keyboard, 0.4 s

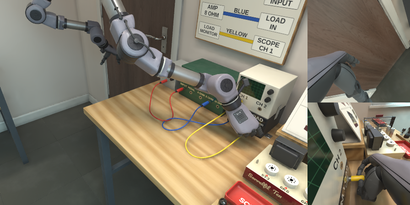R 374 510 627, 45 82 36, 37 19 -91, 0, tips 10 38 107, 22 57 110, 5 45 63, -12 43 56, -28 40 51. L -265 567 1363, -24 94 24, -85 -9 -52, 96, tips 15 12 123, 26 -105 124, 5 -106 125, -16 -106 122, -40 -102 103. Base. Camera 542, 2 54 84, 100 -3 0

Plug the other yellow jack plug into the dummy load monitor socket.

R> d2 w2 z9 thumb -6 -36 20 index 3 36 22 middle 0 -1 11 ring 0 -1 9 little 1 -4 7
